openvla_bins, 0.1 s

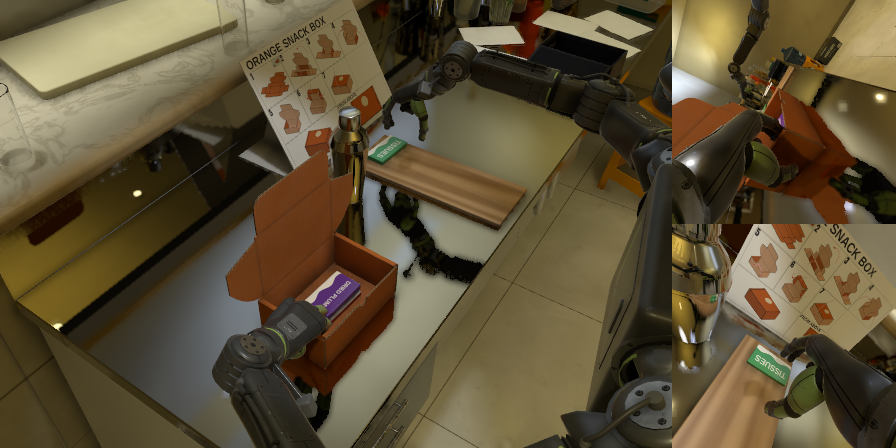R 160 -219 1449, 0 75 66, -80 -40 46, 73, tips 15 3 125, 24 91 125, 6 90 126, -10 41 66, -21 39 60. L -50 194 1058, -2 34 94, -67 70 -27, 33, tips 15 -23 125, 24 -71 126, 6 -71 125, -10 -40 67, -21 -39 60. Base. Camera 911, -1 -74 -67

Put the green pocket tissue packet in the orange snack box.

121 123 137 128 127 128 194 128 128 128 128 128 128 128 128 128 128 128 128 128 128 128 128 128 128 128 128 128 88 128 128 128 128 128 128 128 128 128 128 128 128 128 128 128 128 128 128
